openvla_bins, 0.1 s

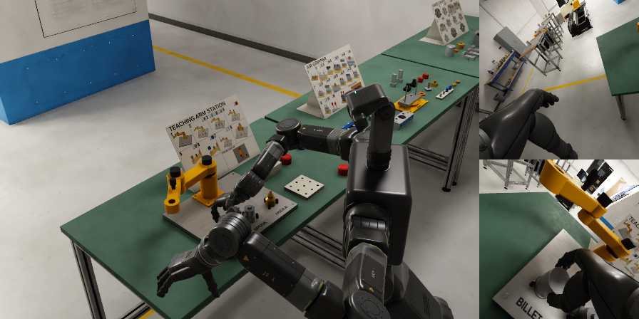R -51 223 1793, 3 84 53, -83 -27 48, 48, tips 15 16 124, 24 79 125, 6 80 125, -10 43 56, -22 42 51. L -111 296 1135, 3 85 53, 97 10 -22, 96, tips 15 12 123, 21 -106 124, 4 -106 125, -13 -107 122, -28 -104 102. Base. Camera 1234, -3 -85 -53

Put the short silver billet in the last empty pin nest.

128 130 129 128 128 128 90 128 128 128 128 128 128 128 128 128 128 128 128 128 128 128 128 128 128 128 128 128 255 128 128 128 128 128 128 128 128 128 128 128 128 128 128 128 128 128 128
